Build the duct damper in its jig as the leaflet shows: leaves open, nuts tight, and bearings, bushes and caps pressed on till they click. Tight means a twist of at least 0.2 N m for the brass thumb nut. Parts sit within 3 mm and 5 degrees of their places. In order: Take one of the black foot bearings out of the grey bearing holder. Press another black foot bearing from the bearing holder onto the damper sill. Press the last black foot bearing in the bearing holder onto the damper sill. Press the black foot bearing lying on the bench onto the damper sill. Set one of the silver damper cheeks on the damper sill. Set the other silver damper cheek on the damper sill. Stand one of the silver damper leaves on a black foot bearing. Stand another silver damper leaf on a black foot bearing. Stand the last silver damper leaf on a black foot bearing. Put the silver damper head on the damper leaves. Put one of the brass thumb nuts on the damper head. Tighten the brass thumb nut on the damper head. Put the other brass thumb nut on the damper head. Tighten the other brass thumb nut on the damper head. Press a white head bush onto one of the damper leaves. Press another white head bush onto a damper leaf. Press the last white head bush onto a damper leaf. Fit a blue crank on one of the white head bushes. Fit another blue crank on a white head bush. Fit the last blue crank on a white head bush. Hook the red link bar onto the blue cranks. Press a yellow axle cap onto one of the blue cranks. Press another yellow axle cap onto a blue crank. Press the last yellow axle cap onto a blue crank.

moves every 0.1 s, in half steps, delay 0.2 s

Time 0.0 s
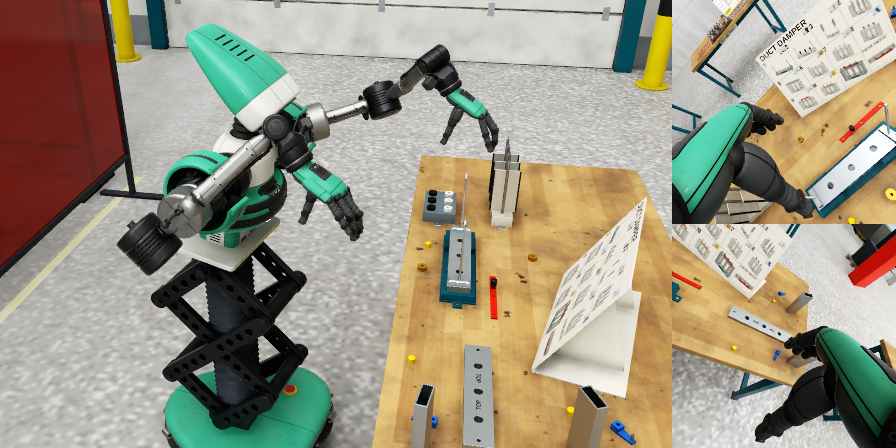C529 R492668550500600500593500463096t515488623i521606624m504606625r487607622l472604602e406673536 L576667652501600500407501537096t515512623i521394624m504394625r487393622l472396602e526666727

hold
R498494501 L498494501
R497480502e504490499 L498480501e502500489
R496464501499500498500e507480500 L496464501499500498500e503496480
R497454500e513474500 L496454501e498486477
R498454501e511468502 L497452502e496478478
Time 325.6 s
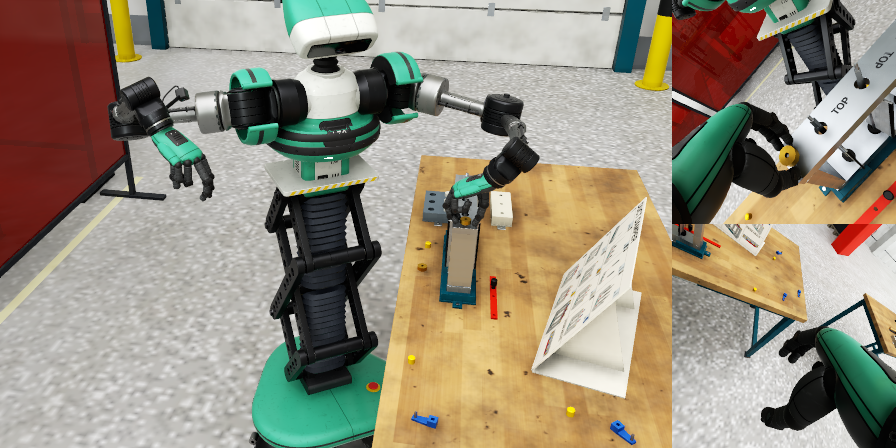C529 R417665583500600500585500447068t515505624i524588625m506588625r491540566l479539559e364657661 L572698610499600501598501480029t515475625i524431625m506431625r490461565l478461559e603658680

L500498503500390500500r500499501e536492601
L500498503500390500500
L498498501500392500500
L498498501497396500500
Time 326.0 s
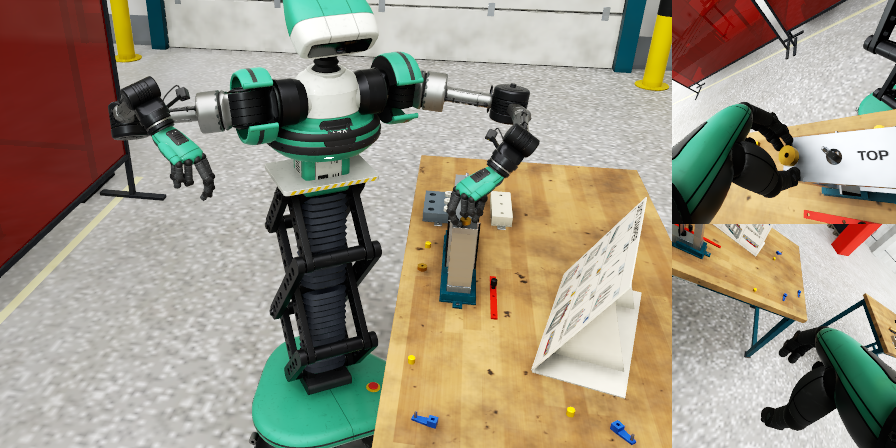C529 R417665583500600500585500447068t515505624i524588625m506588625r491540566l479539559e364657661 L572698610499600501588500548029t515475625i524431625m506431625r490460566l478461559e610656700

L498498501497400500500
L498498501499402498500
L498498501499404498500
L499498498499402498500e500490487
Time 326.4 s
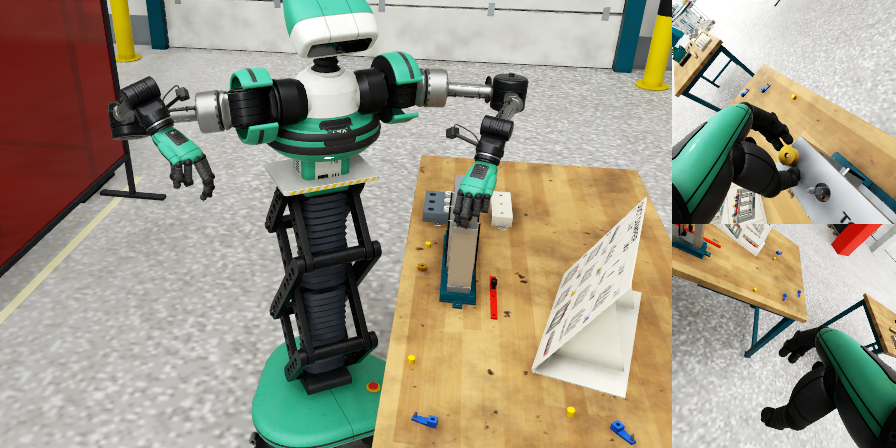C529 R417665584500600500585500447068t515505624i524588625m506588625r491540566l479539559e364657661 L572698610499600500531501595029t515475625i524431625m506431625r490460566l478461559e612654711

L499500498500398497500
L499498498500396497500
L500498500500392497500
L502498499502390496500e475496396
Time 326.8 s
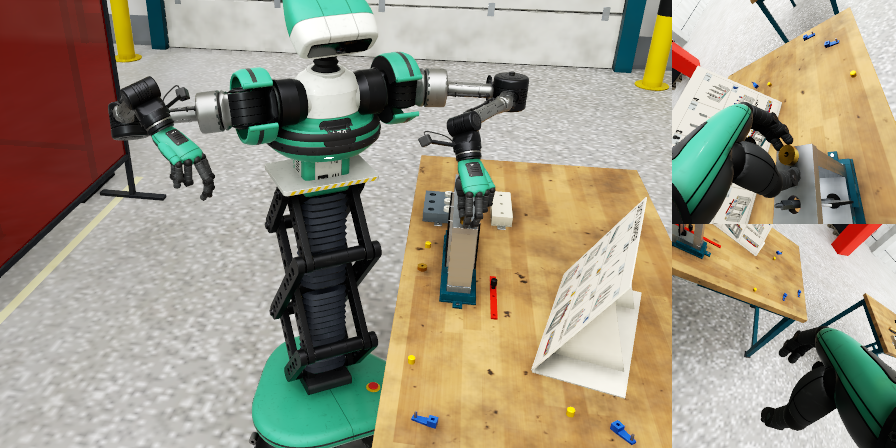C529 R417665584500600500585500447068t515505624i524588625m506588625r491540566l479539559e364657661 L571697610499600499459501591029t515475625i524431625m506431625r490460566l478461559e611653704

L502498499502390496500t500499500
L499496498502404496500t500494500i500506500m501505500e463486405
L498500501502424496500i500510500e463470425
L500496500502450496500t500494500i500505500m500505500e475468454
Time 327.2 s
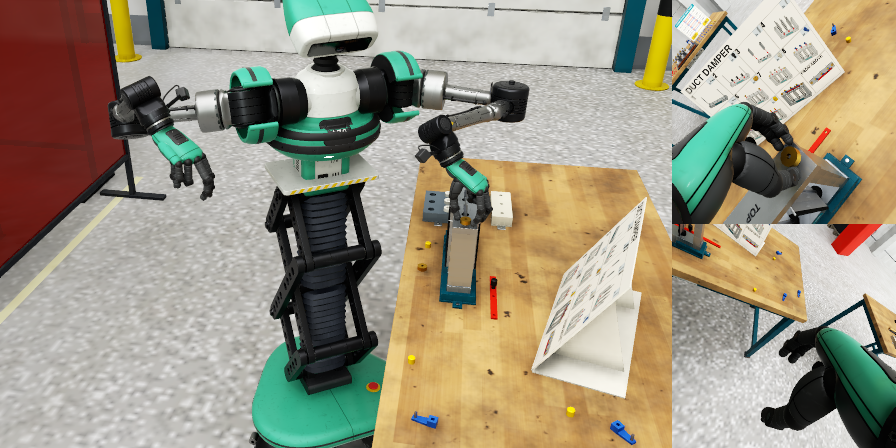C529 R417666583500600500585500447068t515505624i524588625m506588625r491540566l479539559e364657661 L571698610500600498405501531023t515472625i524434625m506434625r490460566l478461559e605652684

Lt500500499i500500499m500505500
L501500504502494499500t501496499i500502499m500501499
Lt502491498i499506499m500502499r500500499l501500499
L500500500502516499500t501486497i499509499m500504498r500500497l501500497e506484511
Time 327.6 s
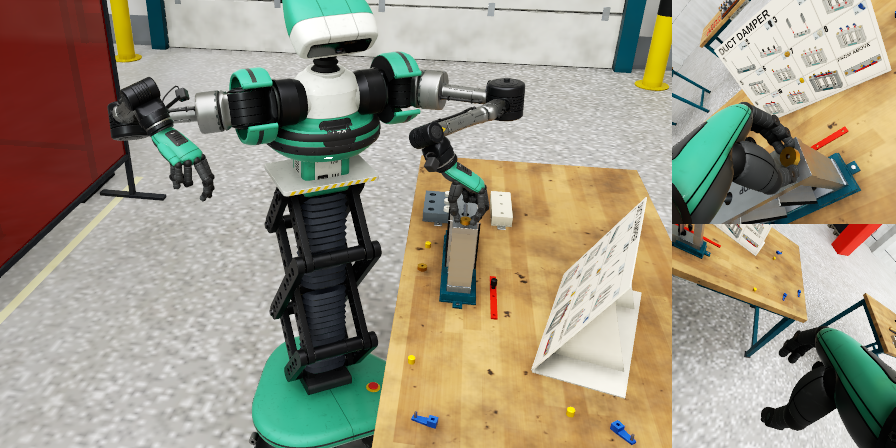C529 R417665583500600500585500447068t515505624i524588625m506588625r491540566l479539559e364657661 L571697610502600499401502515020t515472625i524436625m507437626r490460566l478461559e602648678

L502500499501540502500t501486496i498509498m499505498e513472530
L501500502501568502500t501486496r500500497l501500497
L501502502500592503500t501486496r500500497
L501502502500606503500t501485496i499509497m500505498l500500498
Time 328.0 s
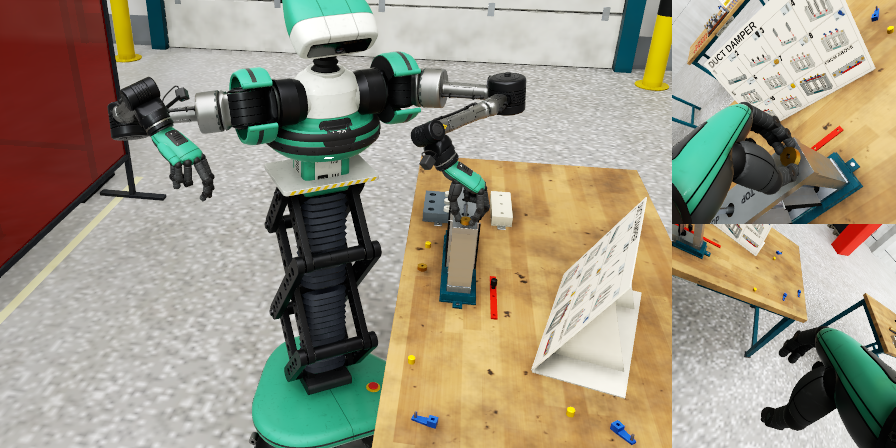C529 R417665583500600500585500447068t515505624i524588625m506588625r491540566l479539559e364656661 L571697610501600499409501541018t515470624i524437626m506438625r490460563l479461556e605645685

L501500502498610501500r500500497l500500498
L501502502498608501500l500500498
L500502500500606503500r500499497l500499498
L500500500500602503500
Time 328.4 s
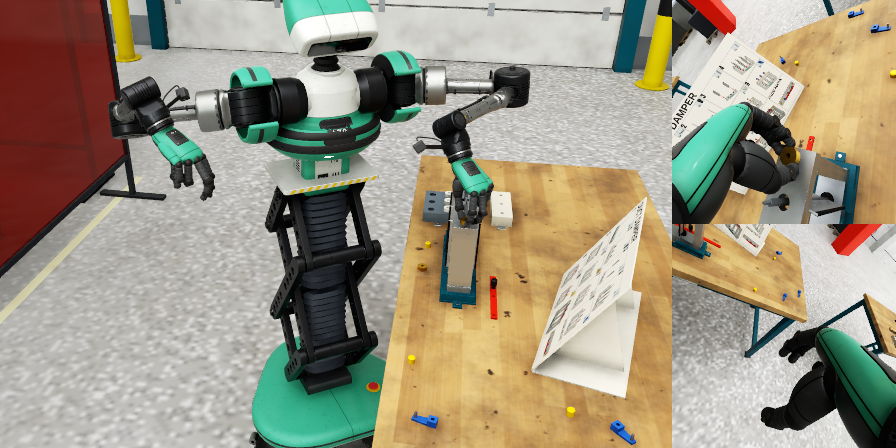C529 R417665583500600500584500447068t515505624i524588625m506588625r491540566l479539559e364656661 L572697610501600499474501597017t515469624i525437626m506438625r490460559l479460553e611648705

L500500500498596504500
L500500500498594504500t501486496r500499498l500499499
L500500500498594504500
L500500500500596503500
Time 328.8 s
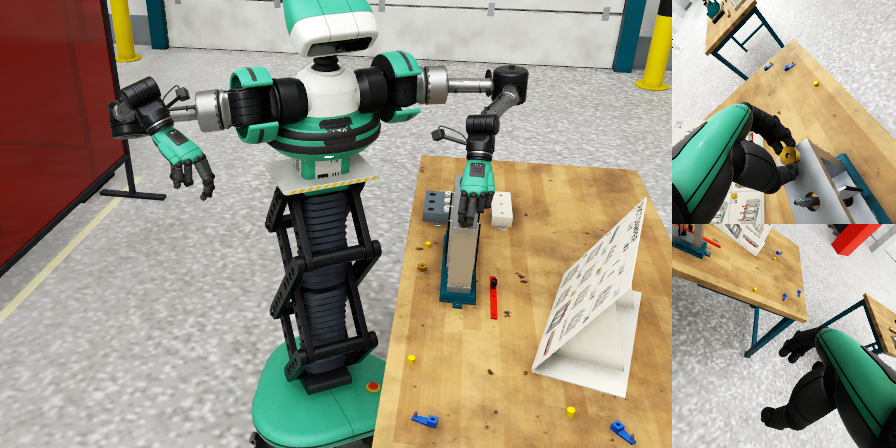C529 R417665583500600500584500447068t515505624i524588625m506588625r491540566l479539559e364656661 L572697610500600499535501594017t515469624i525437626m506438625r490459557l478459552e612650711

L500500500498600501500r499498499l500499499e494506442
L500500500498606501500
L500500500498608501500
L500500500501610502500e469500403
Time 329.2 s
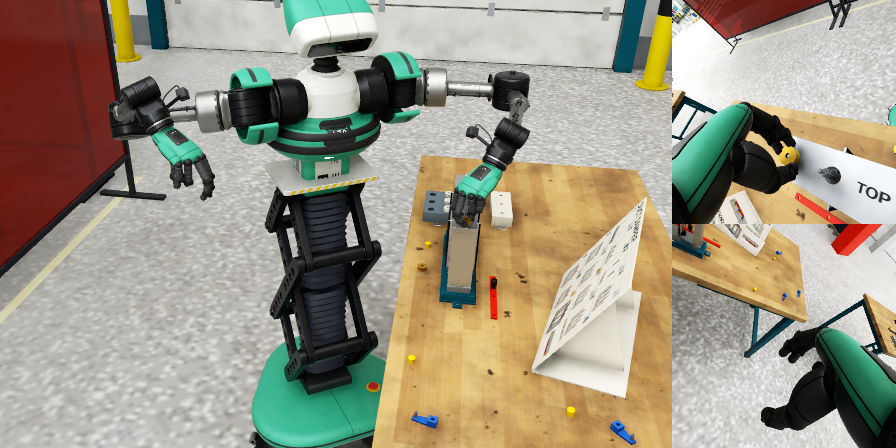C529 R417666583500600500585500447068t515505624i524588625m506588625r491540566l479539559e364658660 L572697610499600500589501546017t514469624i525437626m506438625r490457556l478458551e610652700

L500500500501610502500
L500500500500608500500e454490402
L500500500500592500500
L500500500500572500500
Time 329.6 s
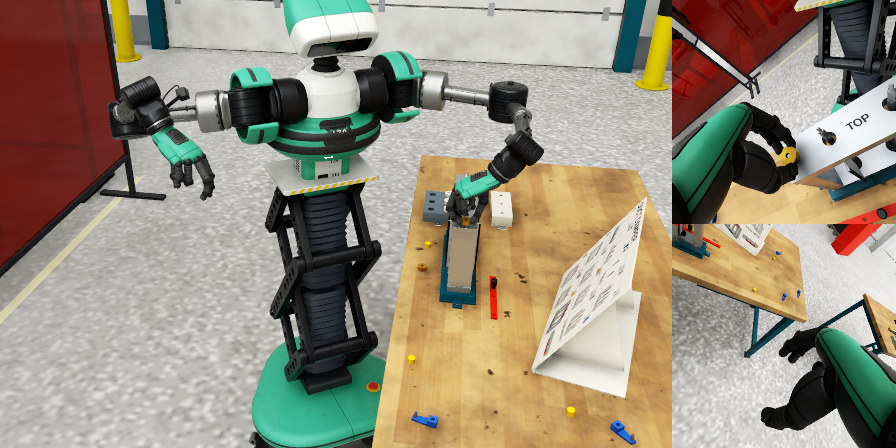C529 R417665583500600500585500447068t515505624i524588625m506588625r491540566l479539559e364657661 L572697610498600501592502460017t514469624i525438626m506438625r490457556l478458551e603652679

L500500500500544500500t501488496m501505498
hold
Lt501486496i497510497
Lt501488497i498509497
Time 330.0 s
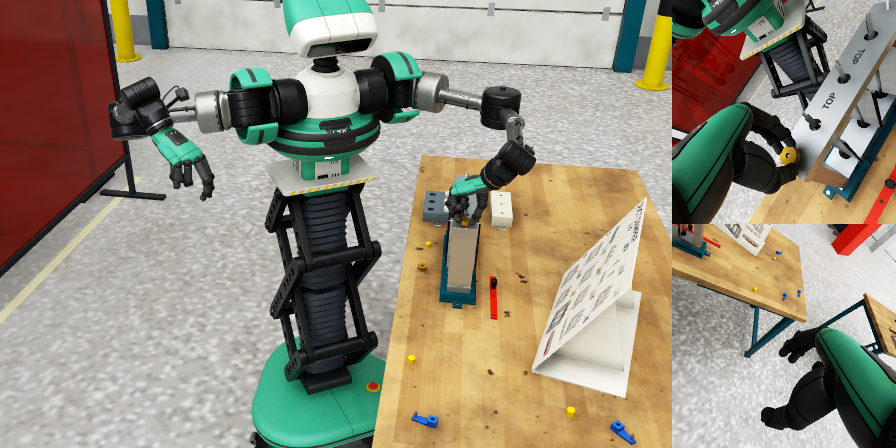C529 R417665583500600500585500447068t515505624i524588625m506588625r491540566l479539559e364657661 L571698610498600501578502437017t514470624i525438626m506438625r490457556l478458551e598652672

Lt501492498i498506498m500503499
Lt500497499i500503499m500501499
Lt501500500i501500500m500499500
Lt500501500i500499500m500499500
Lt500502500i500498500m500498500
Lt500502500i499498500m500498500
Lt500504500i500495500m500496500
Li499495500m500495500r500501502l500500503
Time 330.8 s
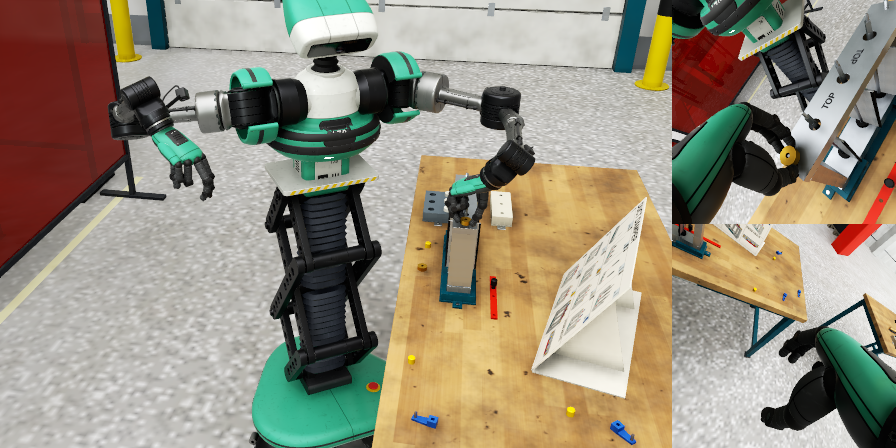C529 R417665583500600500585500447068t515505624i524588625m506588625r491540566l479539559e364657661 L572698610499600501578502437023t514473624i525434626m506435625r490457556l478458551e598652672

Lt501502500i499497499m500497500r500502506l501502505
Lr500501504l501503506
Li500501500r500501506l500501503
Lr500501505l500500502
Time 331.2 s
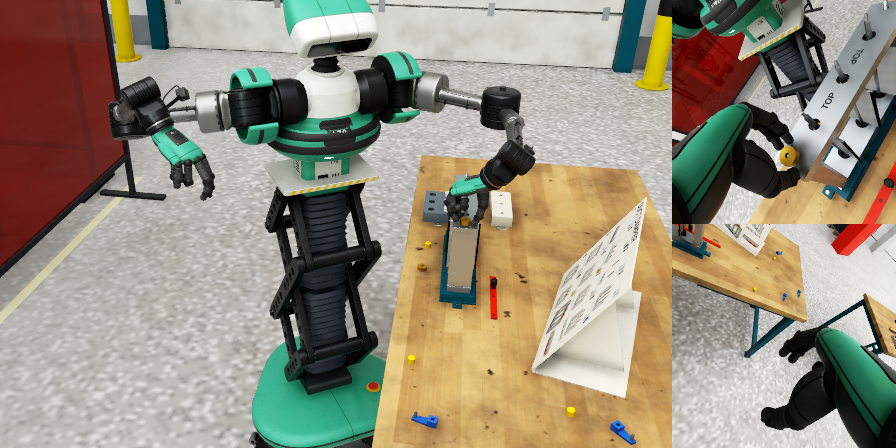C529 R417665583500600500585500447068t515505624i524588625m506588625r491540566l479539559e364657661 L572698610499600501578502437030t515475624i524431625m506431625r490459560l478460556e598652672

Lr500502503l500500502
L500500500499480498500r500500502
L501500502499456498500r500500501l501500501e523498530
L502498503500428500500l501500501
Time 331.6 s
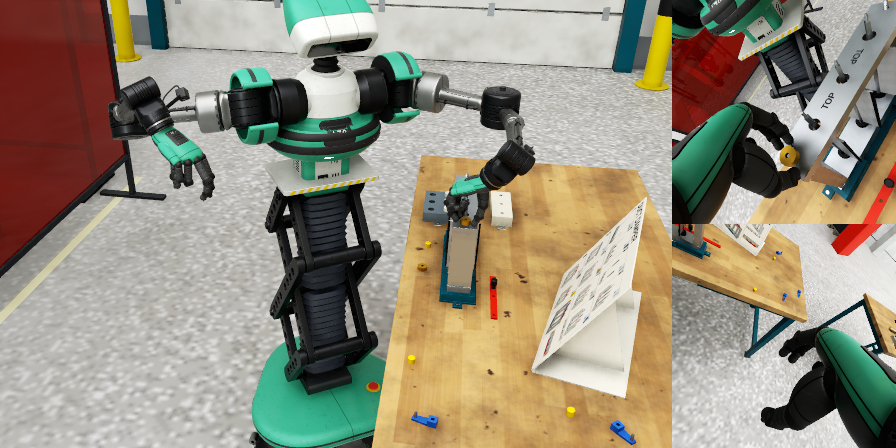C529 R417665583500600500585500447068t515505624i524588625m506588625r491540566l479539559e364657661 L572698610499600501584501446029t515475624i524431626m506431625r490460565l478460558e599652673

L500498503500404500500
L500498503500392500500l500501501e544496595
L500500503500390500500
L501498502500390500500
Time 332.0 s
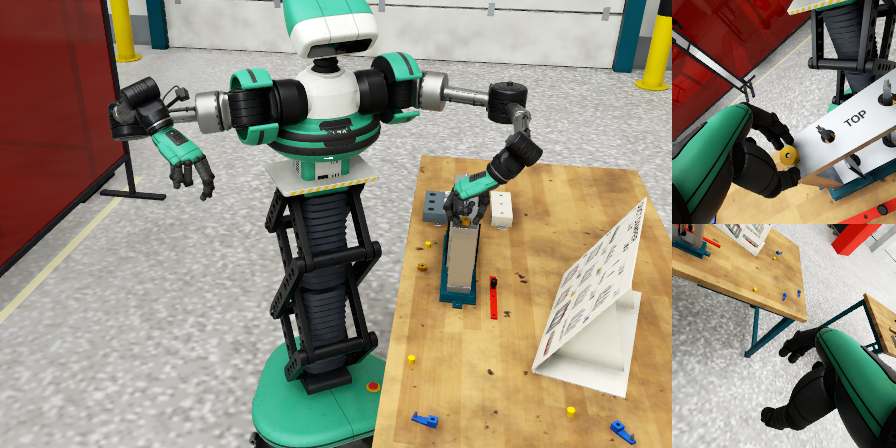C529 R417665583500600500585500447068t515505624i524588625m506588625r491540566l479539559e364657661 L572698610499600501600501502029t515475624i524431626m506431625r490460566l479461559e607652688

L500500503498392501500
L498498501497398500500
L498498501497404500500e507482560
L500498500500408500500
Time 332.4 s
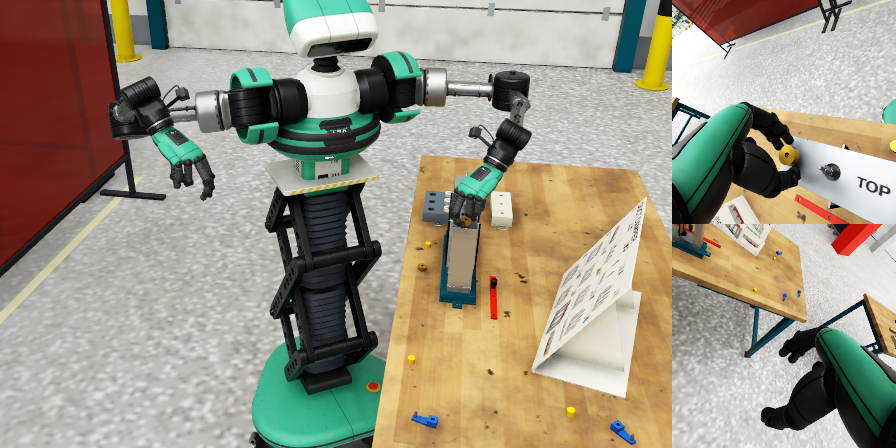C529 R417665583500600500585500447068t515505624i524588625m506588625r491540566l479539559e364657661 L572698610499600500569501572029t515475624i524431626m506431625r490460566l478461560e611651706

L500498500500408500500
L500500500499408498500
L498500501500404497500
L497500500500398497500
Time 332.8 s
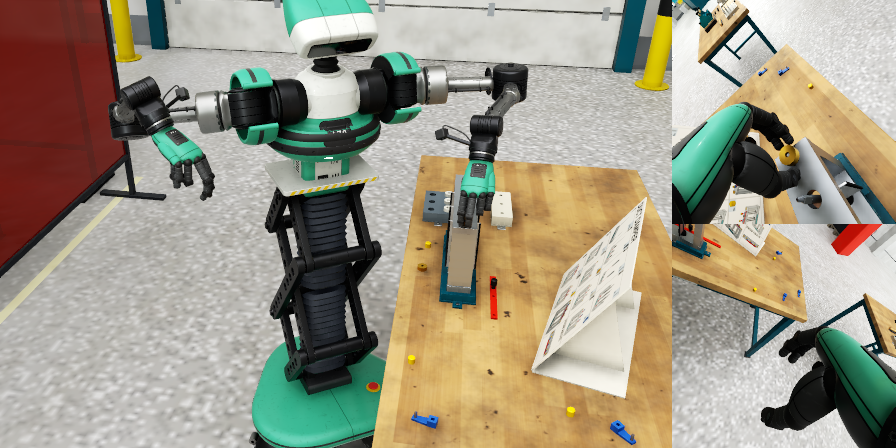C529 R417665583500600500585500447068t515505624i524588625m506588625r491540566l479539559e364657661 L572698611499600499500501600029t515475624i524431626m506431625r490460566l478461560e612648712

L499498498500394497500
L500498497500392497500e481482404
L502498499502390496500
L500498500502392496500t500498500i500503500m500501500e462484393
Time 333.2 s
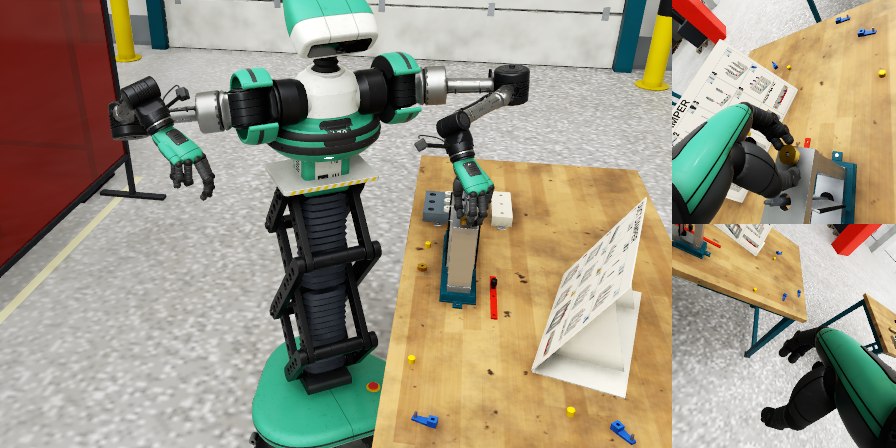C529 R417665583500600500585500447068t515505624i524588625m506588625r491540566l479539559e364657661 L572697610499600498430501571029t515475624i524431626m506431625r490460566l478461560e610646698

L498500501502408496500t500492500i500506500m500507500
Re498500501 L498498501502430496500t500495500m500510500e465480434
L501500502503460498500t500501500i500506500m500504500
L503498500503484498500t501499500i499501500
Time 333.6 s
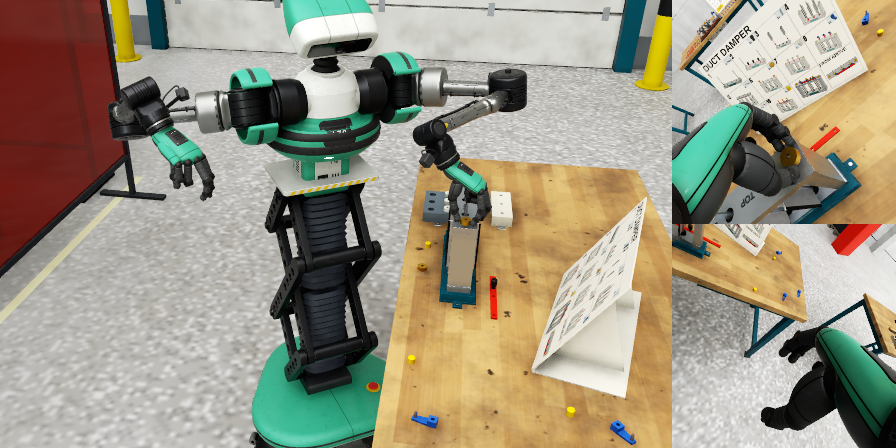C529 R417665583500600500585500447068t515505624i524588625m506588625r491540566l479539559e364657661 L571697610501600498402501519021t514472625i524436626m507437626r490460566l478461560e603643680

Lt502491498i499502499m500501499r500500499l501500499
L500500500502502499500t502485496i499504498m500504498r500500497l501500497
L500500500500522500500t502489498i500503499m500503499e509490518
L501500502501548502500t502489498i499504499r500500497l501499497
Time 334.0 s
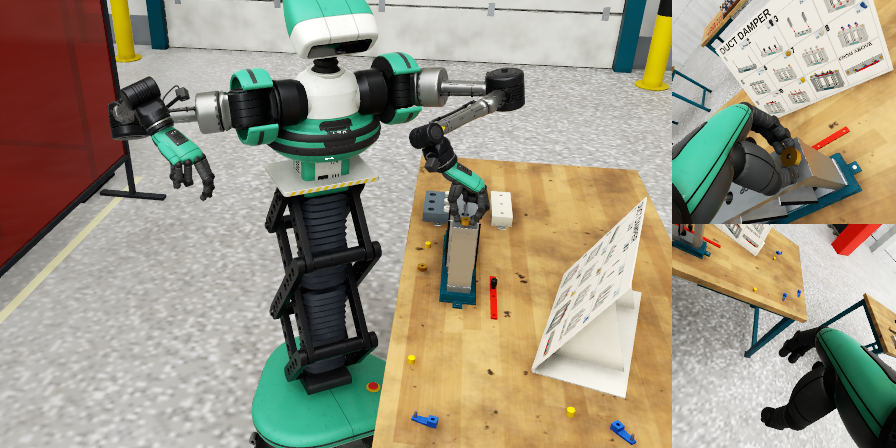C529 R417665583500600500584500447068t515505624i524588625m506588625r491540566l479539559e364657661 L571697610502600499402502518019t514471624i524437625m507438625r490460564l479461558e601642678

L503500500500576503500t502489497i499505499m499503499r500500497l501499497
L502502499500598503500t501489497i499506498
L502502499498608501500t501488497i499507498m500504499r500500497l500500498
L500502500498608501500t500487496m500504498l500500498
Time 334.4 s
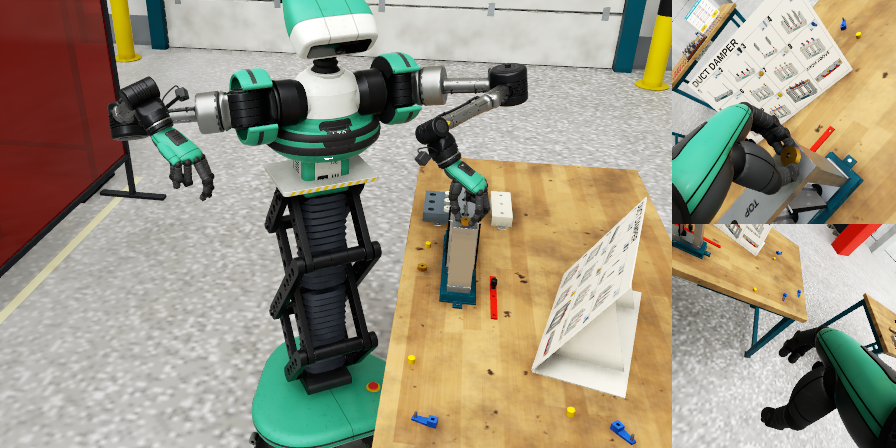C529 R417665584500600500585500447068t515505624i524588625m506588625r491540566l479539559e364657661 L572697610501600499422501562018t515471624i524437626m506438625r490460561l479460555e607642691

L500500500498606501500t500486496i499508498r500499497l500500498
L500502500500602503500l500499498
L499502498500598503500e505510544
L500500500500594503500r500499499l500499499
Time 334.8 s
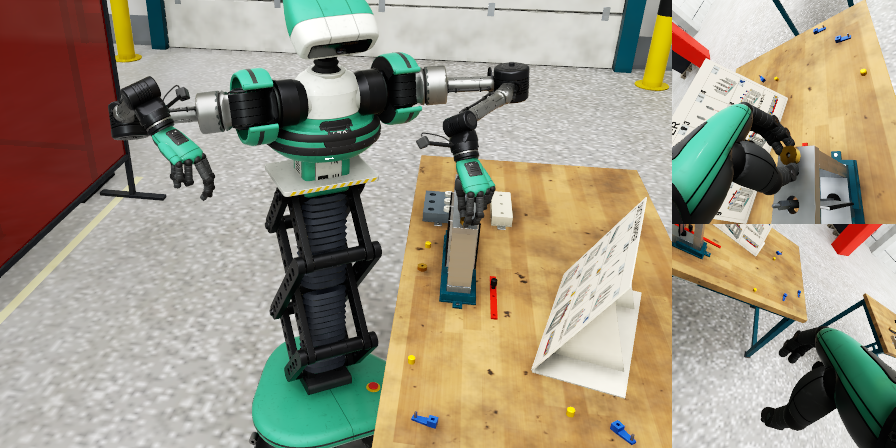C529 R417665583500600500585500447068t515505624i524588625m506588625r491540566l479539559e364657661 L572697610501600499488501599018t515470624i524436626m506438624r490459558l479460552e611647709

L500500500498592504500
L497502500498592504500
L497500500500592503500r500499499l500499499
L498500501501598502500e494504442
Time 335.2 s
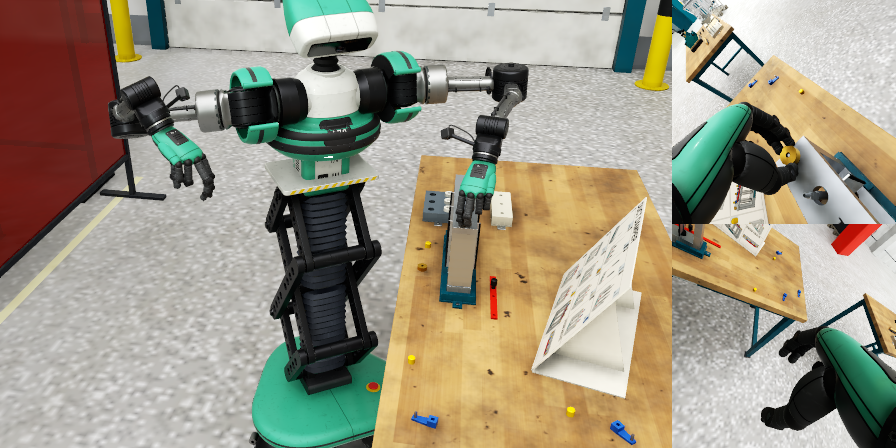C529 R417665583500600500585500447068t515505624i524588625m506588625r491540566l479539559e364656661 L572698610499600499553501585018t514469624i524436626m506438624r490459557l478459551e612648710

L498502501501606502500
L497500500498610501500
L498500501498610501500e471506404
L498500501500610500500
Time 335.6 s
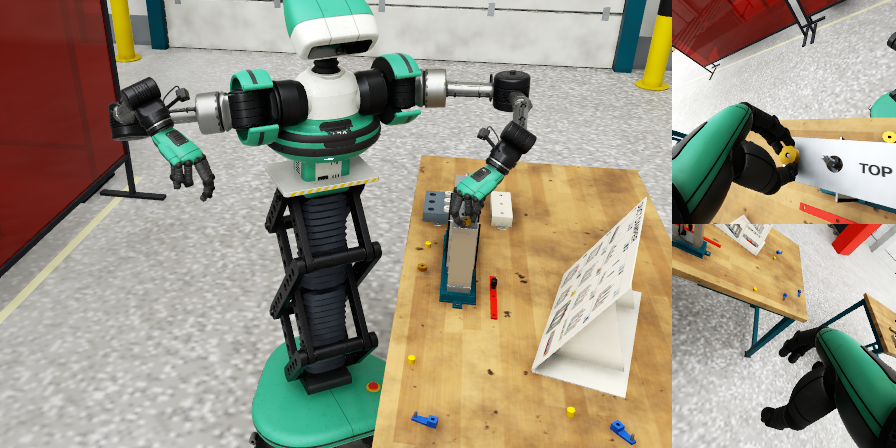C529 R417665583500600500584500447068t515505624i524588625m506588625r491540566l479539559e364657660 L572698610499600500597501525018t514470624i524437626m506438624r490458556l478458550e609650694

L498500501500608500500e453488405
L500500500501590502500
L501500502502568499500
L501500502500540497500
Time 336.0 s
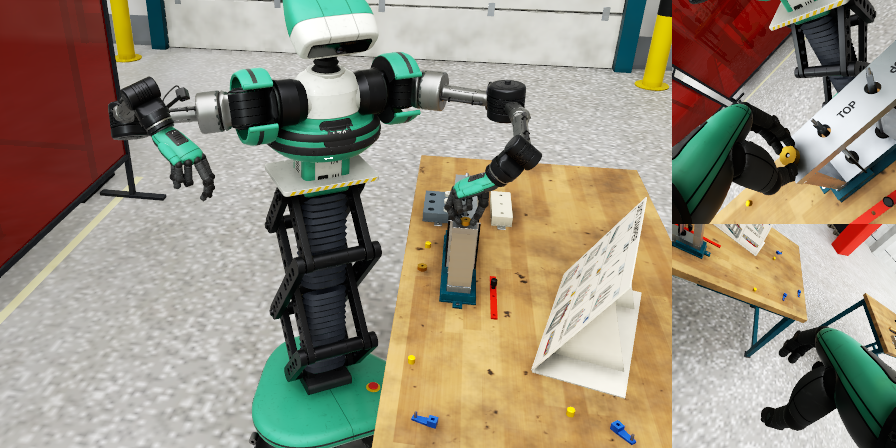C529 R417665583500600500585500447068t515505624i524588625m506588625r491540566l479539559e364656661 L572698610498600501588502452018t514469624i524437626m506438624r490458556l478458550e601649676

L501500502
hold
L502500503500500500500
hold
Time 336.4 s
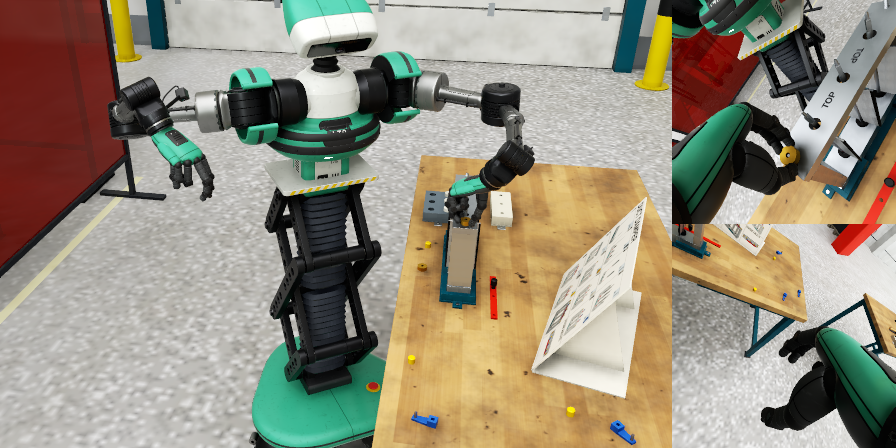C529 R417665583500600500585500447068t515505624i524588625m506588625r491540566l479539559e364657661 L571698610499600501578502437018t514470624i524437626m506438624r490458556l478458550e598649672

L501500502t501490497i499507498m500504499r499499500
Lt500496499i500503499m500502499r500499500
Lt500501500i500499500m500499500r500501500
Lt500501500r500501500
Lt500501500i500498500m500498500
Lt500502500i500497500m500498500
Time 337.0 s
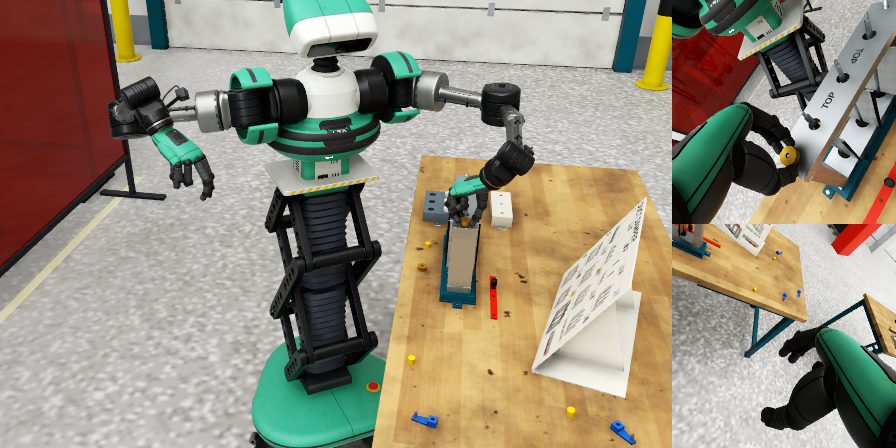C529 R417665583500600500585500447068t515505624i524588625m506588625r491540566l479539559e364657661 L572698610499600501578502437022t513472624i524435626m506436625r490458556l478458550e598649672

Lt500504500i500496500m500496500
hold
Lt501502500i500498500r500501502l500501501
Lr500501506l501502505
Lt501500500r500501505l500502504
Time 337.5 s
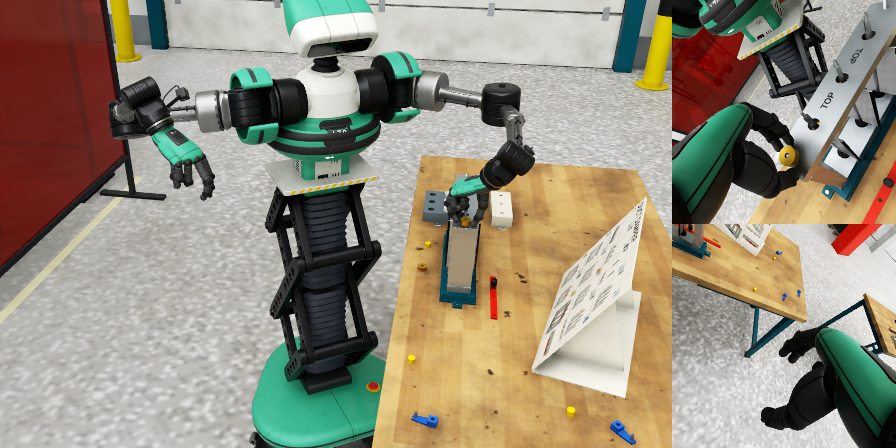C529 R417665583500600500585500447068t515505624i524588625m506588625r491540566l479539559e364657661 L572698610499600501578502437029t513475624i524431626m506432625r490459556l478458551e598649672

Lt501500500m501499501l501501506
L500500500500498500500r500500502
L500500500500478500500r500500502l501501504
L500500500500452500500r500500502l500500502e524496535
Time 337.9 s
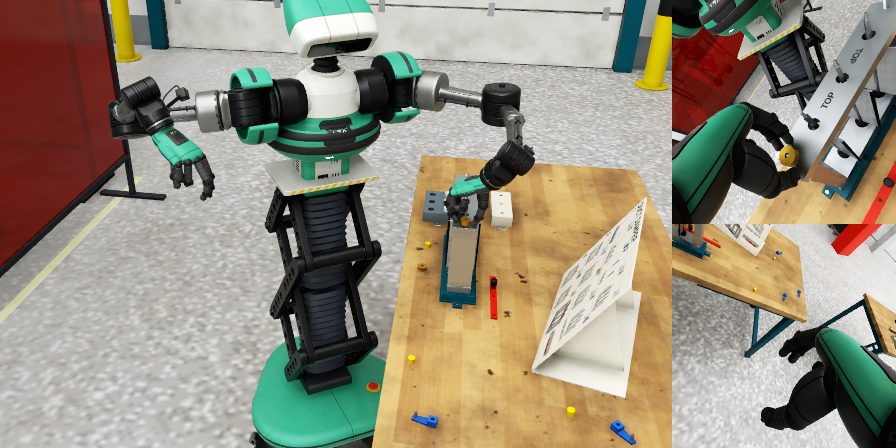C529 R417665583500600500585500447068t515505624i524588625m506588625r491540566l479539559e364657661 L572698610499600501578502438030t515475624i524431626m506431625r490459562l479460557e598649672

L501498502500424500500r500500502l500500501
L502498503500404500500r500500502
L501498504500394500500r500500502e545500599
L500500503500390500500
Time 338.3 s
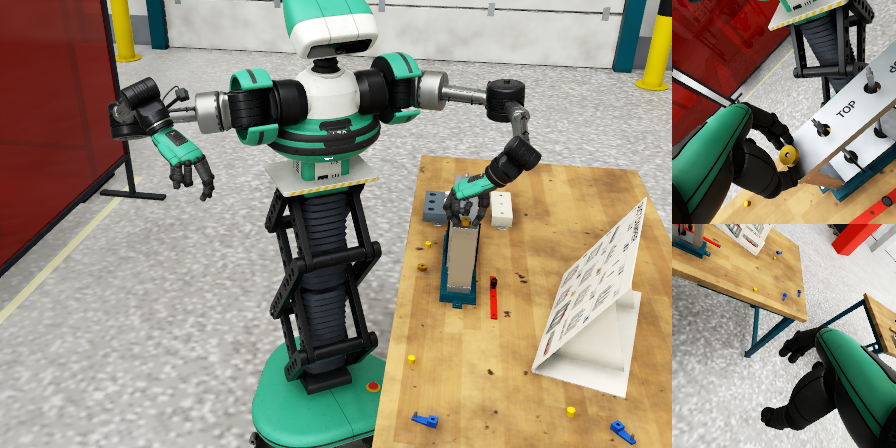C529 R417665583500600500585500447068t515505624i524588625m506588625r491540566l479539559e364657661 L572698610499600501600501493030t515475624i524431626m507431626r490460565l479461559e605650683

L498498501500390500500e528490597
L498498501500390500500
L498498501497396500500
L498498501497404500500
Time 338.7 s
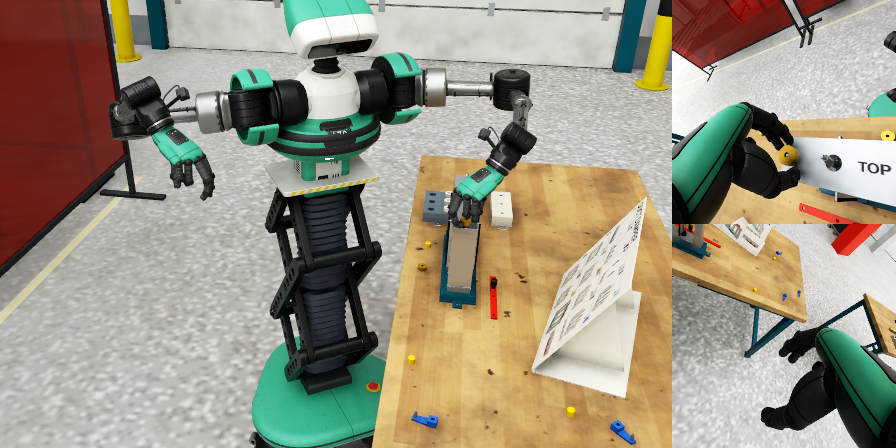C529 R417665583500600500585500447068t515505624i524588625m506588625r491540566l479539559e364657661 L572698610499600501580500560030t515475624i524431626m507431626r490460566l479461559e611648703

L498496501499410498500
L498498501500412500500
L499500498499412498500e499488498
L499500498499408498500
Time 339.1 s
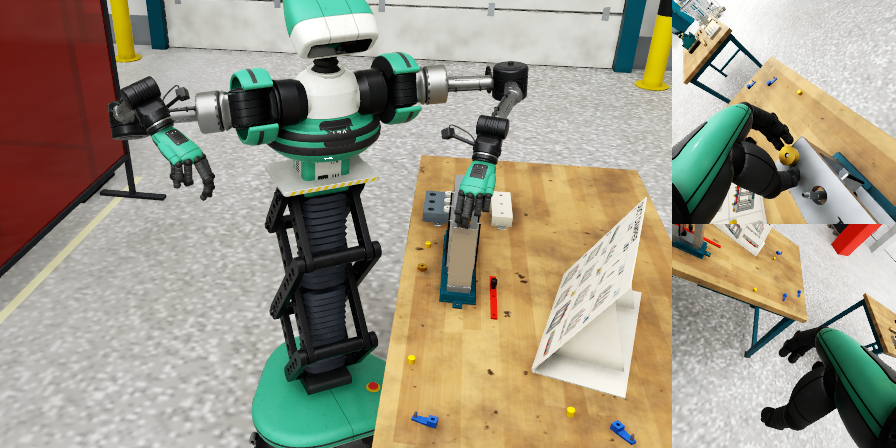C529 R417665584500600500585500447068t515505624i524588625m506588625r491540566l479539559e364657661 L572698610499600499525501597030t515475624i524431626m507431626r490460566l479461559e612647712

L499498498500402497500
L500498500500396497500
L500498500500392497500
L499498498502392496500e471480394
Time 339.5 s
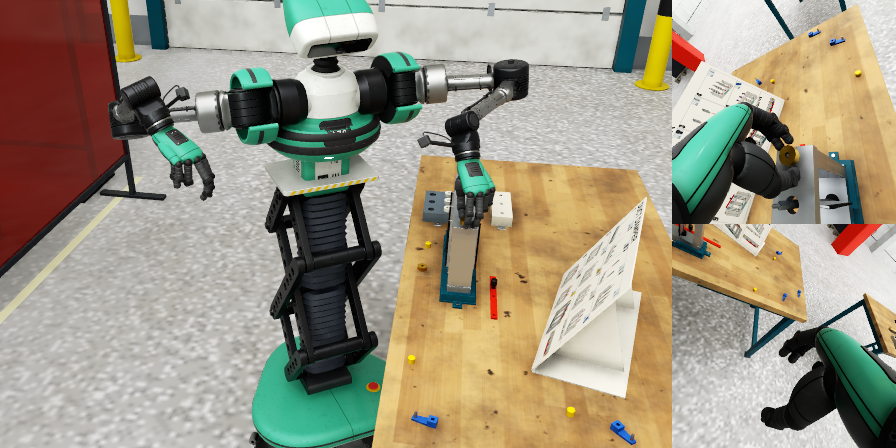C529 R417665584500600500585500447068t515505624i524588625m506588625r491540566l479539559e364657661 L571697610499600498455501589030t515475624i524431626m507431626r490460566l479461559e610644703

Re502502499 L499498498502392496500t500499500i500503500m500502500e458478391
L499498498502406496500t500493500i500507500m500506500
L500502503503428498500t500490500e464492432
L498496501503458498500t500496500i500507499m500506499
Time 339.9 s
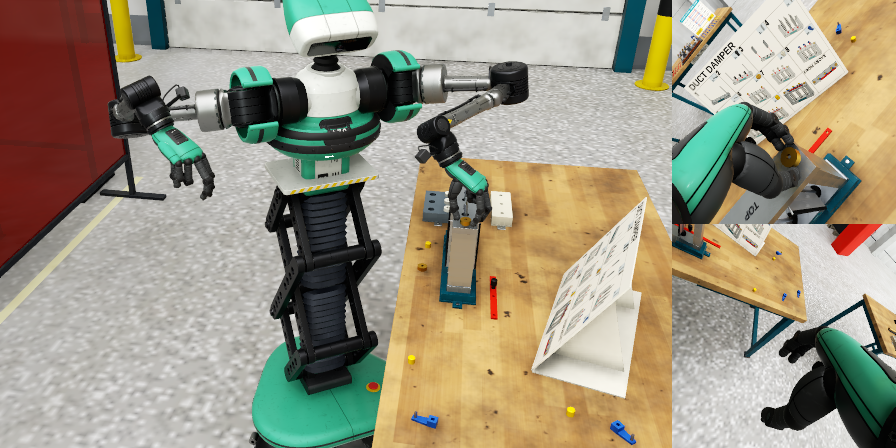C529 R417666583500600500585500447068t515505624i524588625m506588625r491540566l479539559e364657661 L571698610501600498406501534025t515473624i524434626m507433626r490460566l479461559e604641683

L501498502502482499500t501499499i499503499m500502499
L501500502502496499500t502493498i499505499m499503499r500500499l500500499
L500498503502502499500t503487496i499507498m499505498r500500497l500500497
L498498501500522500500t503485496i499508498m499506498l501500497e504484515
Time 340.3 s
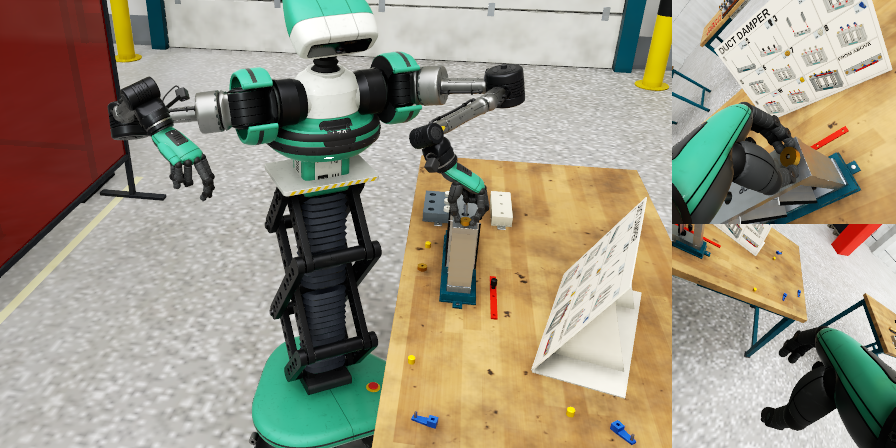C529 R417665583500600500585500447068t515505624i524588625m506588625r491540566l479539559e364657661 L571697610501600499401501515020t514472624i524437626m506437625r490460566l479461559e601639678

L500500500500546500500i498508497m500505498r500500497
L501500502500576503500t502486496i498509497m500505498r500500497l501499498
L500500500500600503500l500500498
L500500500500612503500r500500497l500500498
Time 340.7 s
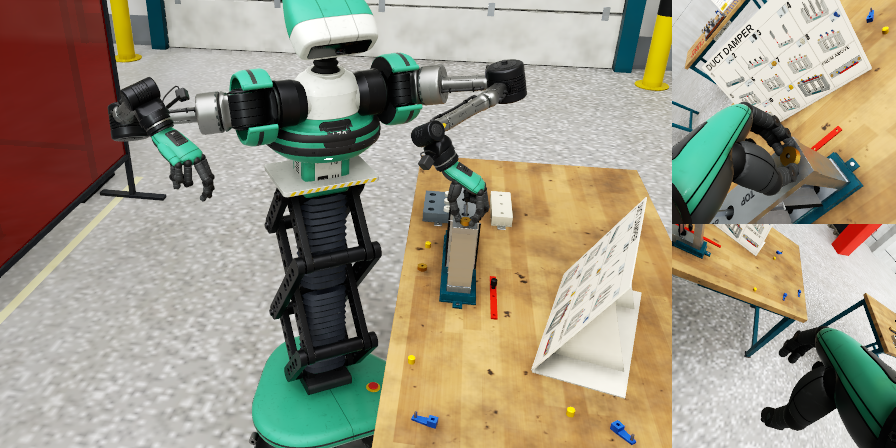C529 R417665583500600500585500447068t515505624i524588625m506588625r491540566l479539559e364658660 L571697610501600499411501546017t515470624i524437626m506439625r490460562l479460556e605638686

L500500500500614503500t501486496l500500498
L498500501498608501500i498510497r500499497l500499498e518524587
L498500501498602501500
L498500501500596503500
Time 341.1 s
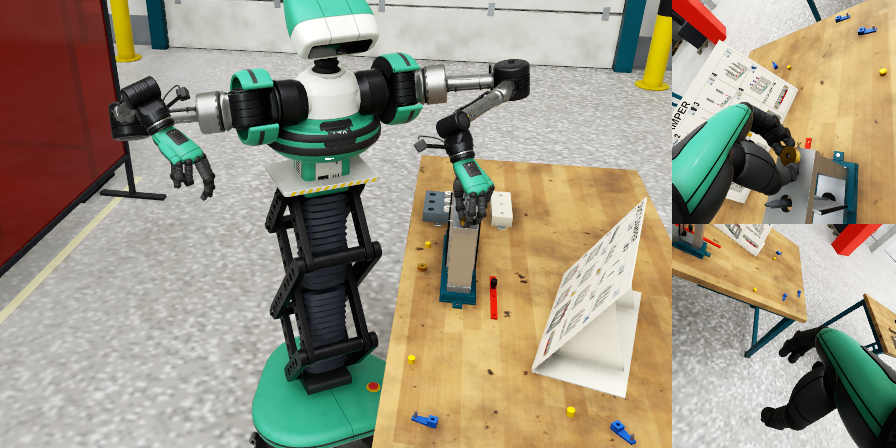C529 R417665583500600500585500447068t515505624i524588625m506588625r491540566l479539559e364657660 L572697610501600499481501598017t515470624i524437626m506439625r490459558l479460553e611644706

L498500501498590504500r499499498l500499499
L498500501498588504500
L498500501500590503500e500504477
L497500500501592502500e497498460
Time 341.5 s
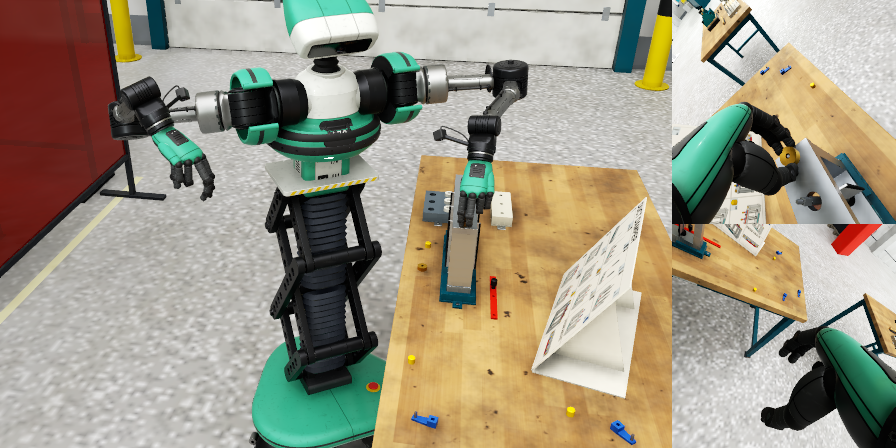C529 R417665583500600500585500447068t515505624i524588625m506588625r491540566l479539559e364657661 L572698610500600499539501592017t515470624i524437626m506439625r490458556l478459552e612647711

L500500500501596502500
L500500500500604503500e487504427
L498500501500612503500
L500500500498614501500
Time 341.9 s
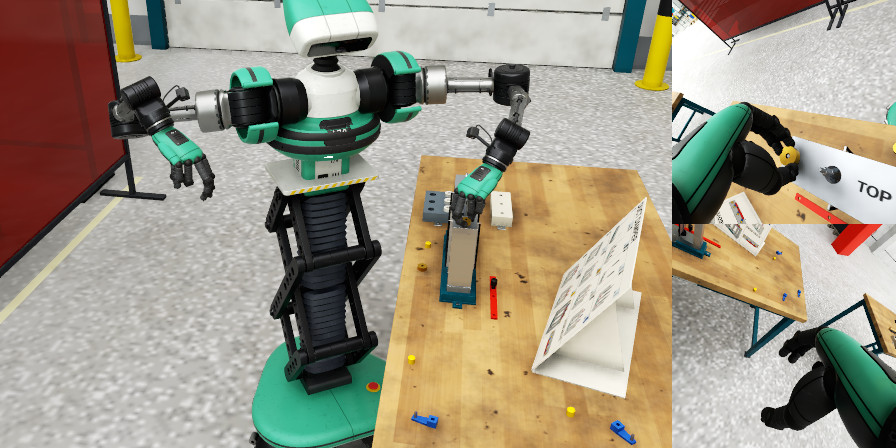C529 R417665583500600500585500447068t515505624i524588625m506588625r491540566l479539559e364657661 L572698610499600500590501544017t515470624i524437626m506439625r490458556l478459551e610647699

L500500500498614501500e459502396
L500500500500614500500
L500500500500606500500
L500500500500588500500e456496435
